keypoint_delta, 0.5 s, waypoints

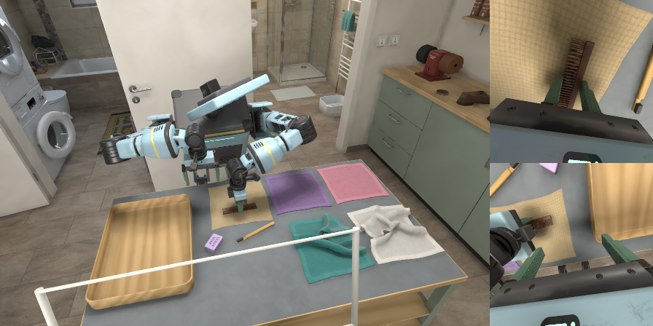R -200 728 868, 0 100 0, -98 0 -19, 110. L -60 886 867, 0 100 0, 21 0 -98, 33. Base. Camera 910, -3 60 80, 100 4 0

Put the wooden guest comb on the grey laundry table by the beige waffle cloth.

R500500500 L499507500500501505502501497
